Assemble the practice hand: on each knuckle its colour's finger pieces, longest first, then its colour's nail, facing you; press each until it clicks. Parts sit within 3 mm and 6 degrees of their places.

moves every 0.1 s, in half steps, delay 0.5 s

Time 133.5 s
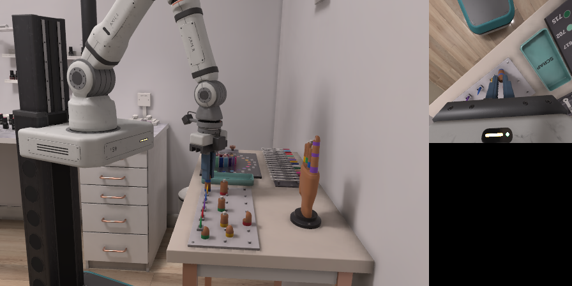C512 R497572491500600500560500580010e461430508

R500516500
R500504500501508502500
R498502501500546500500
R498502501500590500500
R496502501500614500500
R497502503501620502500
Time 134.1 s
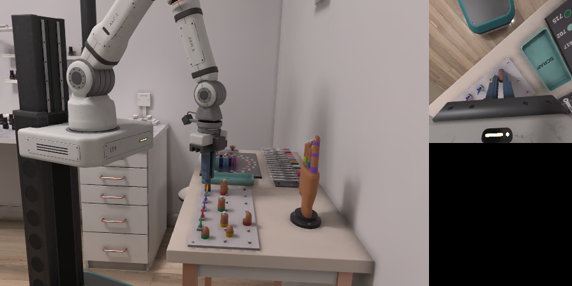C512 R497572491501600500560500580009e461430508

R497502503499620502500
R497502503499620502500
R499500504500620500500
R499502504500620500500
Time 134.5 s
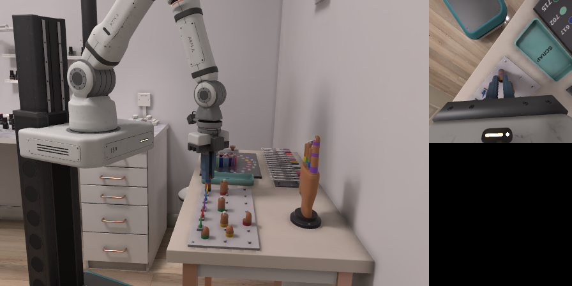C512 R496572491501600500582500558009e460430508

R501502502500620500500
R501502502500612500500
R501502502500574500500
hold
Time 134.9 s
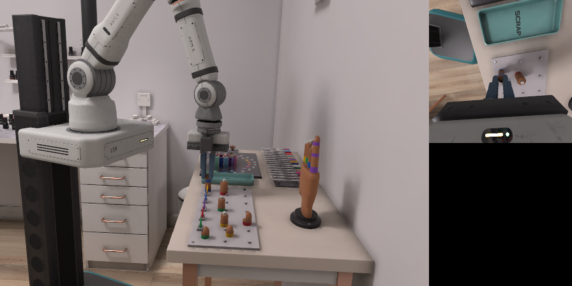C512 R496572492500600500597500477010e461429508

hold
hold
R500472500
R501440498500502500500
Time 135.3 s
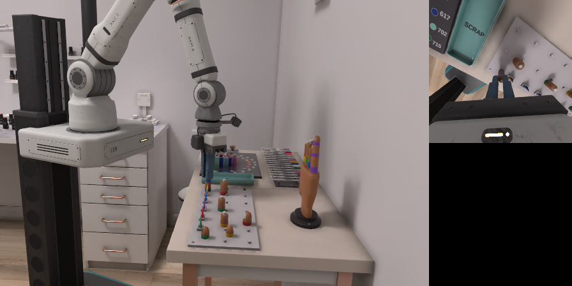C512 R496572492500600500548500412010e460429509

R510410486500516500500
R525400471500532500500
R547410448501558502500
R562424431501580502500
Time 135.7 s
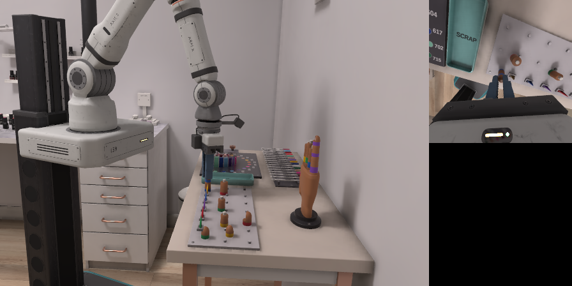C512 R496572493500600500536500407010e460429509

R568436421500594500500
R566438423498600501500
R563438426498604501500
R564440428498604501500
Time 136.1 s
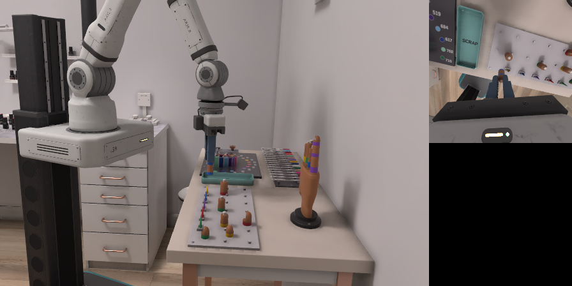C512 R498556490501600500526500403010e450422513

R563440426500604500500
R566440428500602500500
R576442428498598501500
R588450433498588501500
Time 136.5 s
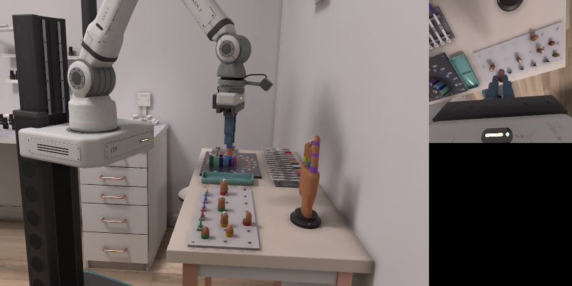C512 R511541475500600500464500407010e450422509

R597464449498564499500
R596478466499540498500
R581490484499518498500
R560498492
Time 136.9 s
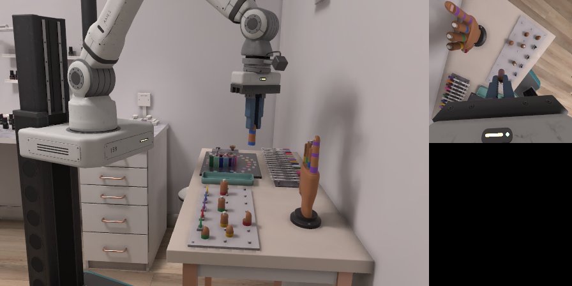C512 R524528460500600501410500456010e454427503

R533500498
hold
hold
hold
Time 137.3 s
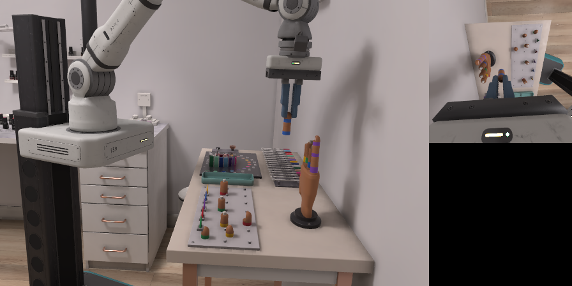C512 R543520449500600500400500502010e466440496

hold
R512506498
R522512497
R527518498
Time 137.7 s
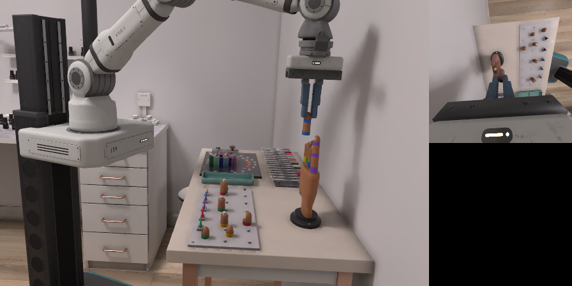C512 R551520448500600500400500505009e472446494

R520518498
R510518499
R502520499
R500518500
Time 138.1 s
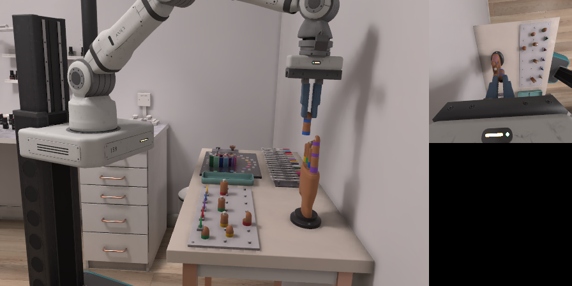C512 R552520448500600500400500505009e473447494

R500514500
R500512500
R500518500
R500524500
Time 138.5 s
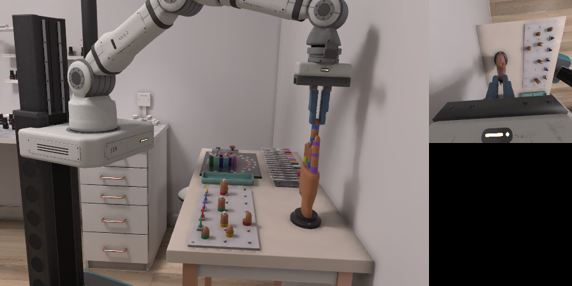C512 R556524447500600500400500505009e476452493

R500534500
R500542500501502502500
R500550500
hold
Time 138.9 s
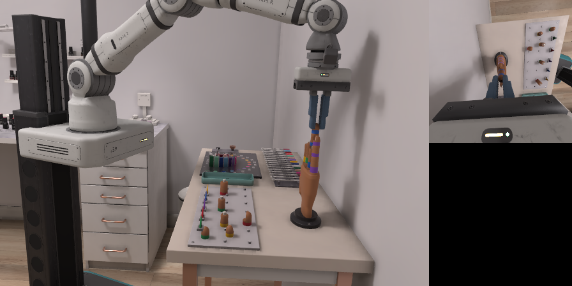C512 R556526447501600500400501505009e477453493

hold
R501524502
R501496502
R501474502
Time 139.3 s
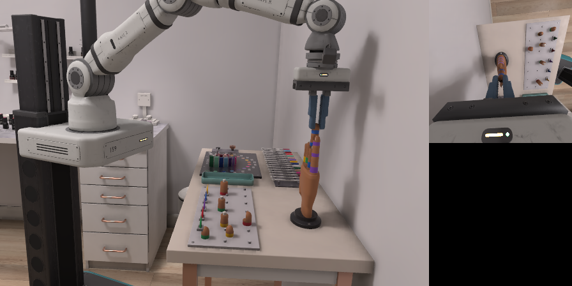C512 R556526447502600499400502505010e476453493

R500454500
R498462501
hold
R500498500
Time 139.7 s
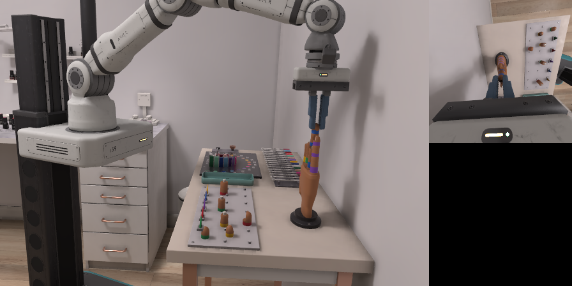C512 R556526447502600499400502505009e476452493

hold
R498500501
R500512500
R500524500
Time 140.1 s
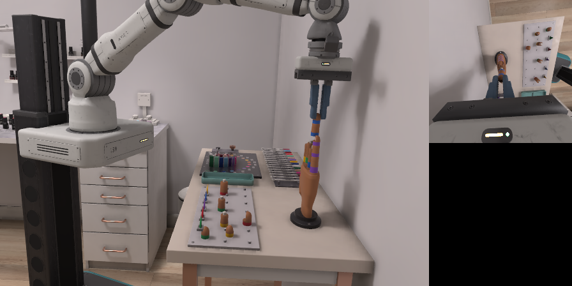C512 R556521448500600500400500505009e476452493

R498528501499500498500
R498526501
R498520501
R500516500
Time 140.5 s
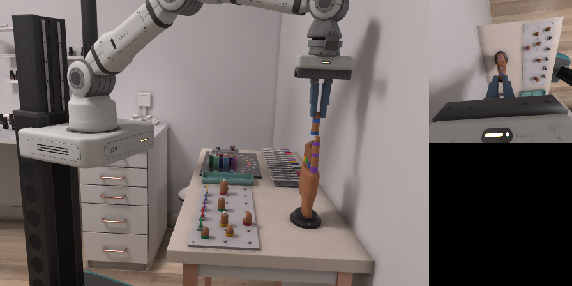C512 R556520448500600500400500505009e476452493

R500512500
R500510500
R500512500
R500518500
